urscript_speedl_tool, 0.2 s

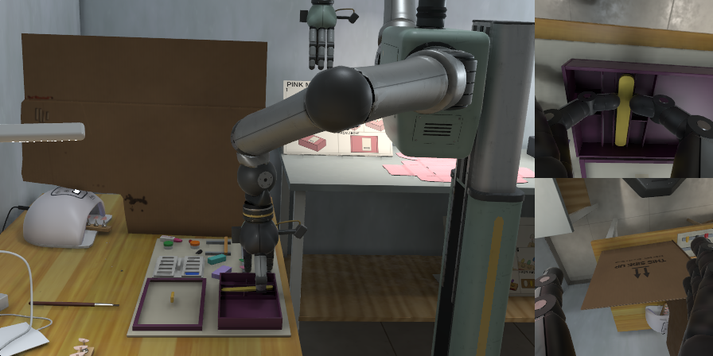R 144 132 1673, 0 100 0, -2 0 -100, 126, tips 0 -75 145, 23 74 147, 0 74 147, -23 74 147. L 4 545 1141, 6 100 -2, 5 -3 -100, 8, tips 0 15 129, 23 -97 134, 0 -11 130, -23 -95 135. Base. Camera 565, 1 27 96, 100 -3 0

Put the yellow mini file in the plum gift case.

speedl(in_tool([0.000, 0.000, 0.000, 0.00, 0.00, 0.00]), a=5) # right
rq_move(0) # right
set_thumb([0.000, 0.000, 0.000]) # right
set_index([0.000, 0.000, 0.000]) # right
set_middle([0.000, 0.000, 0.000]) # right
set_ring([0.000, 0.000, 0.000]) # right
speedl(in_tool([0.000, 0.003, 0.001, -0.03, 0.00, -0.01]), a=5) # left
rq_move(246) # left
set_thumb([0.000, 0.000, 0.000]) # left
set_index([0.000, 0.000, 0.000]) # left
set_middle([0.000, 0.000, 0.000]) # left
set_ring([0.000, 0.000, 0.000]) # left
set_base([0.000, 0.000, 0.00])
